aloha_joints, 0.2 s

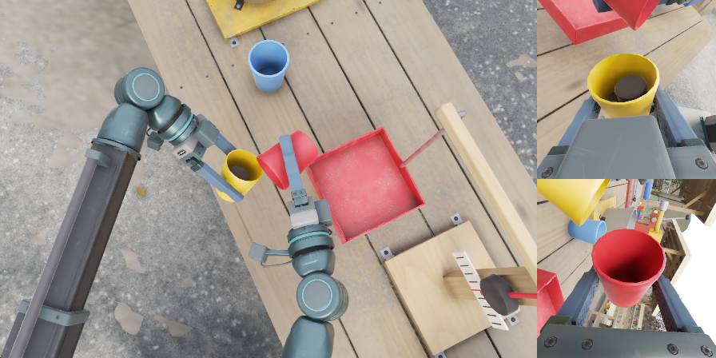R joints -2 93 114 67 -31 14, 858 -28 232, 84 51 -20, 12 19 97, 61. L joints 4 188 222 53 -107 -68, 805 40 143, -23 -78 -58, -89 -7 46, 61. Torso joints 452. Camera 654 -69 939, 21 8 -97, 34 -94 0
[0.070, 0.188, 0.222, 0.926, -1.861, -1.189, 0.77, -0.034, 0.093, 0.114, 1.175, -0.549, 0.247, 0.77, 0.452]

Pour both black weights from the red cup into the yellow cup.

[0.075, 0.191, 0.224, 0.930, -1.839, -1.197, 0.67, -0.027, 0.092, 0.113, 1.199, -0.557, 0.380, 0.67, 0.452]
